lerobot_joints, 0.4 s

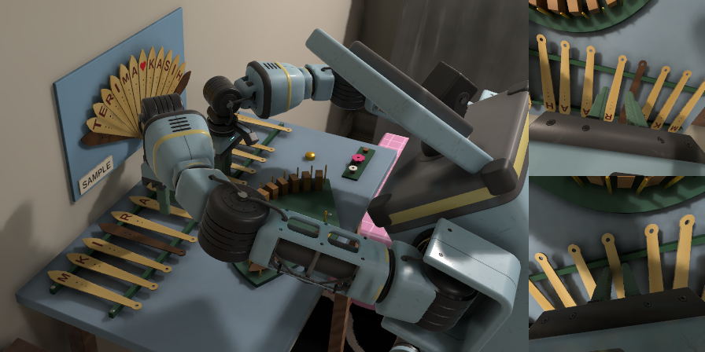R joints 133 13 -94 62 -83 91 -130, 645 -85 824, 0 0 -100, 1 100 0, 19. L joints 142 20 -96 63 104 -95 43, 645 144 894, 0 -1 -100, 0 100 -1, 30. Torso joints 249. Base. Camera 45 1042 1700, 33 -75 -57, -91 -42 3
{"right_j1.pos": 133.4, "right_j2.pos": 12.7, "right_j3.pos": -94.0, "right_j4.pos": 61.5, "right_j5.pos": -83.0, "right_j6.pos": 91.2, "right_j7.pos": -130.5, "right_grip.pos": 17, "left_j1.pos": 141.7, "left_j2.pos": 19.6, "left_j3.pos": -96.4, "left_j4.pos": 63.1, "left_j5.pos": 104.0, "left_j6.pos": -94.9, "left_j7.pos": 43.4, "left_grip.pos": 27, "t1.pos": 248.8, "forward.pos": 0.0, "left.pos": 0.0, "turn_left.pos": 0.0}

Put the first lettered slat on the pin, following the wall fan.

{"right_j1.pos": 133.9, "right_j2.pos": 12.5, "right_j3.pos": -93.7, "right_j4.pos": 61.3, "right_j5.pos": -82.8, "right_j6.pos": 91.8, "right_j7.pos": -131.0, "right_grip.pos": 12, "left_j1.pos": 141.7, "left_j2.pos": 19.6, "left_j3.pos": -96.4, "left_j4.pos": 63.2, "left_j5.pos": 104.0, "left_j6.pos": -94.9, "left_j7.pos": 43.4, "left_grip.pos": 27, "t1.pos": 248.8, "forward.pos": 0.1, "left.pos": -0.1, "turn_left.pos": 0.0}
